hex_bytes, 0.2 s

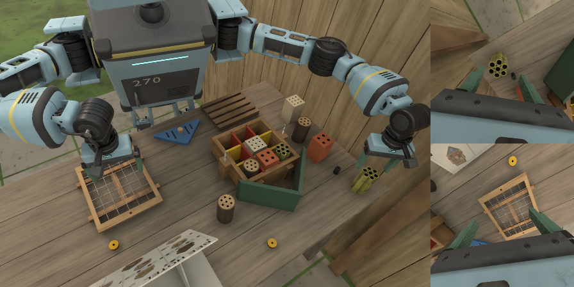R -250 651 425, 0 100 0, -96 0 -29, 110. L 509 712 501, -1 100 -1, -99 0 16, 75. Base. Camera 1651, 2 77 63, 100 -2 0

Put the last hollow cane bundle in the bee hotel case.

80080080080080080000080A7A77FD7F77EF798523800800800
